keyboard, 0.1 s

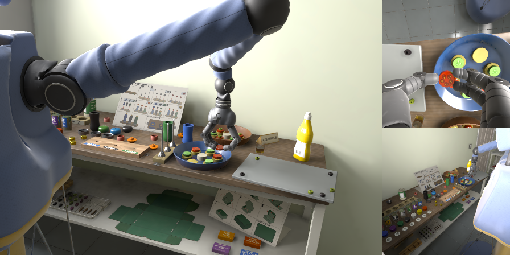R 139 494 1220, 0 100 1, -88 0 47, 27, tips 0 -27 159, 15 22 160, -15 24 160. Base. Camera 577, 1 32 95, 100 -5 0

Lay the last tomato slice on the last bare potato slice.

> a24 f2 w1 x3
